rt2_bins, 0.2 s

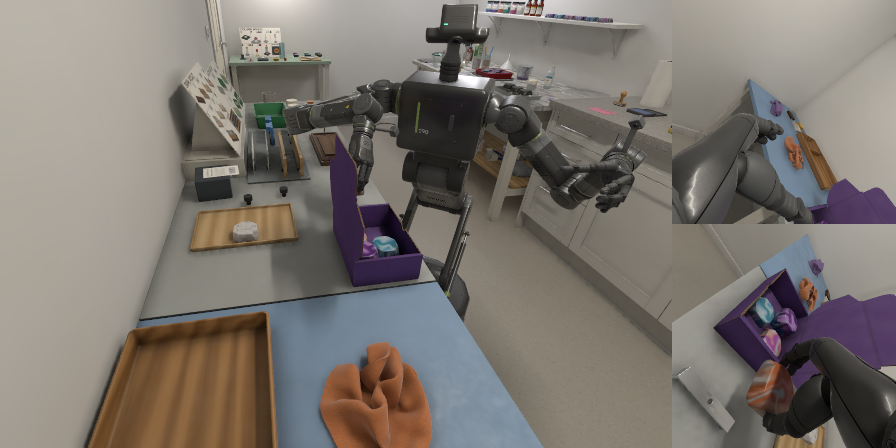R 465 -131 118, 27 -30 -91, 77 64 1, 59, tips 15 9 125, 23 83 126, 6 82 125, -10 42 56, -22 42 51. L 439 417 248, 60 -79 -6, -79 -61 2, 96, tips 15 12 123, 21 -106 124, 4 -106 125, -13 -107 122, -28 -104 102. Base. Camera 1331 270 590, -74 -39 -54, -47 88 1

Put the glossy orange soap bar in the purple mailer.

0 161 155 128 126 126 129 137 128 128 128 128 128 128 128 128 128 128 128 128 128 128 128 128 128 128 128 128 128 0 128 128 128 128 128 128 128 128 128 128 128 128 128 128 128 128 128 128
